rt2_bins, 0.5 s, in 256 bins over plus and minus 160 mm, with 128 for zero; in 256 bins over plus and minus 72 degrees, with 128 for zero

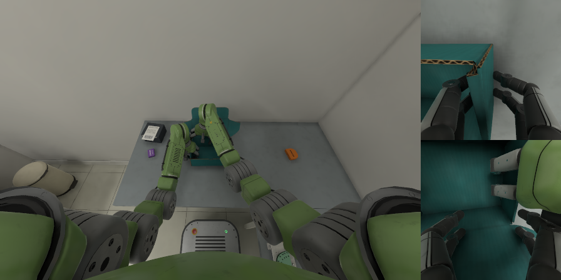R 594 59 100, 10 19 -98, 0 98 19, 95, tips 19 -55 147, 18 56 146, -18 55 147, -18 -58 146. L 523 113 30, 6 -12 -99, 2 99 -12, 5, tips 18 9 142, 18 -11 143, -18 -11 143, -18 10 144. Base. Head 0 55. Camera 105 1 795, 57 0 -82, 0 -100 0

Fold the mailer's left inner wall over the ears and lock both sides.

0 119 130 127 129 131 119 111 128 138 128 128 118 128 128 119 128 128 137 128 128 128 126 128 124 128 255 128 128 128 128 128 128 128 128 128 128 128 128 128 128 128 128 128
